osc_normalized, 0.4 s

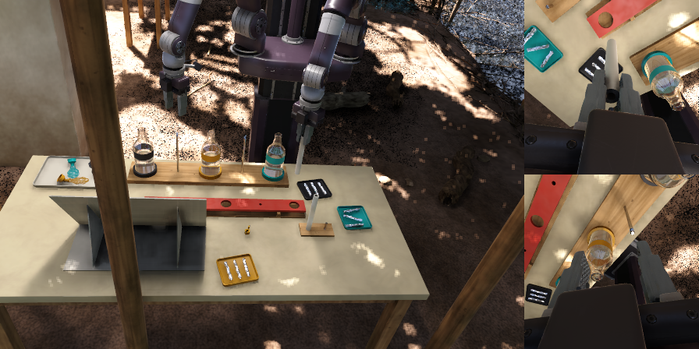R 324 -436 331, 0 1 -100, -69 -73 -1, 55. L 442 -10 306, 1 0 -100, -68 -73 -1, 16. Base. Camera 1590 -309 1071, -77 12 -62, 7 99 10

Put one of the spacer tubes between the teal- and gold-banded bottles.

[0.000, 0.000, 0.000, 0.000, 0.000, 0.000, -0.16, -0.359, -0.396, 0.206, -0.005, -0.002, -0.173, 1.00, 0.000, 0.000, 0.000]
